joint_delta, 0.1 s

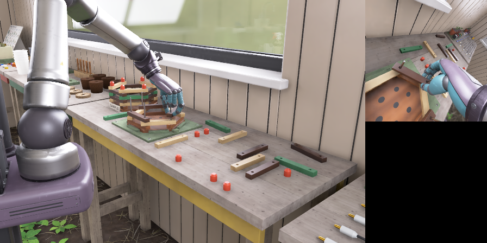R joints -67 27 -28 97 -28 58 102, 464 257 77, 1 4 -100, 72 -70 -2, 15, tips 14 34 125, 22 64 125, 4 65 125, -10 40 66, -22 39 60. Torso joints 516. Base. Camera 91 -819 422, 34 88 -32, 93 -36 -1

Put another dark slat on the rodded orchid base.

R500511501509499483511485t501514496i499494499m500493497r500501500l500500500 B500500500
